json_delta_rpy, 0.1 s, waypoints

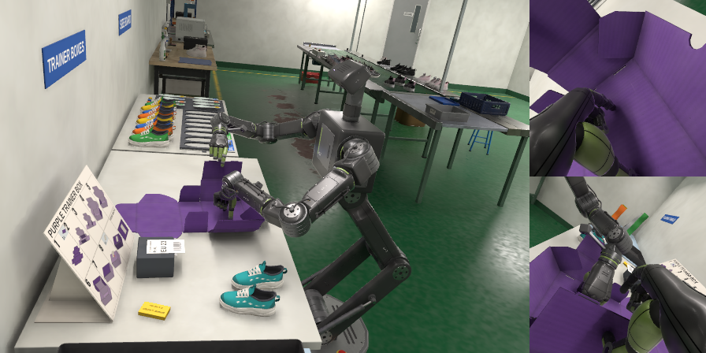R 475 -113 170, 2 40 -92, 4 92 40, 40, tips 15 9 115, 15 85 117, 6 43 74, -10 40 66, -21 39 60. L 451 6 13, 1 -2 -100, -12 99 -2, 70, tips 15 13 122, 15 -101 125, 6 -43 74, -10 -41 66, -21 -39 60. Base. Camera 637 1528 839, -19 -90 -39, -98 15 12

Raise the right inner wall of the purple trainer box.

{"right": {"position": {"x": 0.6, "y": -0.6, "z": -1.0}, "rotation": {"roll": 0.0, "pitch": 0.2, "yaw": 0.0}, "thumb": {"thumb_x": 0.3, "thumb_y": -0.2, "thumb_z": 0.0}, "index": {"index_x": 0.1, "index_y": -0.9, "index_z": -1.2}, "middle": {"middle_x": 0.0, "middle_y": 0.0, "middle_z": 0.4}, "ring": {"ring_x": 0.0, "ring_y": -0.1, "ring_z": 0.3}, "little": {"little_x": 0.9, "little_y": 0.3, "little_z": -0.3}}, "left": {"position": {"x": -5.0, "y": 3.3, "z": -20.4}, "rotation": {"roll": -0.4, "pitch": 0.7, "yaw": -0.1}, "grip": 0.58, "thumb": {"thumb_x": 4.1, "thumb_y": -4.8, "thumb_z": 1.1}, "index": {"index_x": 2.2, "index_y": 10.0, "index_z": 3.0}, "middle": {"middle_x": 0.0, "middle_y": 0.0, "middle_z": 0.1}, "ring": {"ring_x": 0.0, "ring_y": 0.0, "ring_z": 0.1}, "little": {"little_x": 0.1, "little_y": -0.3, "little_z": -0.6}}, "base": {"forward": 0.8, "left": -0.5, "turn_left": 0.0}}
